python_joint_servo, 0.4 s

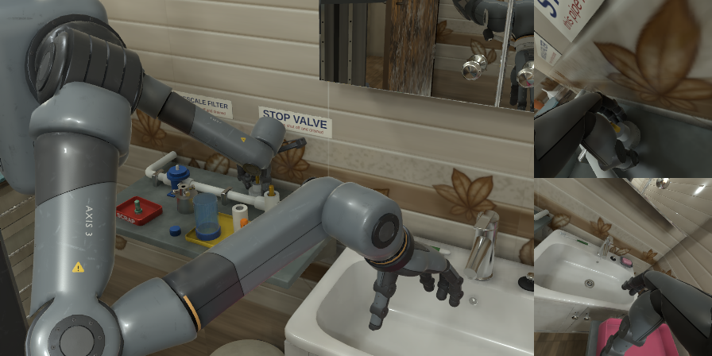R joints -32 35 15 131 38 -63 4, 389 -425 216, 0 1 -100, 100 0 0, 96, tips 17 -13 122, 29 106 123, 6 107 125, -18 107 121. L joints 42 28 -74 57 30 -81 134, 591 279 22, 0 1 -100, -14 -99 -1, 57, tips 17 -10 124, 27 -83 125, 6 -84 124, -13 -40 67. Torso joints 910. Base. Camera -158 -917 819, 48 74 -48, 82 -57 -5
right.servo_j([-0.552, 0.606, 0.260, 2.280, 0.667, -1.105, 0.076])
right.gripper.move(0.096)
right.move_thumb(0.017, -0.013, 0.122)
right.move_index(0.029, 0.106, 0.123)
right.move_middle(0.006, 0.107, 0.125)
right.move_ring(-0.018, 0.107, 0.121)
left.servo_j([0.733, 0.490, -1.285, 0.986, 0.517, -1.416, 2.345])
left.gripper.move(0.057)
left.move_thumb(0.017, -0.010, 0.124)
left.move_index(0.027, -0.083, 0.125)
left.move_middle(0.006, -0.084, 0.124)
left.move_ring(-0.013, -0.040, 0.067)
torso.move(0.910)
base.move(0.000, 0.000, 0.000)

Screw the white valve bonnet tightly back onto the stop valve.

right.servo_j([-0.552, 0.606, 0.260, 2.279, 0.668, -1.104, 0.076])
left.servo_j([0.735, 0.489, -1.296, 0.983, 0.522, -1.409, 2.353])
left.gripper.move(0.056)
left.move_thumb(0.017, -0.012, 0.124)
left.move_index(0.027, -0.082, 0.125)
left.move_middle(0.006, -0.082, 0.124)
left.move_ring(-0.013, -0.040, 0.066)
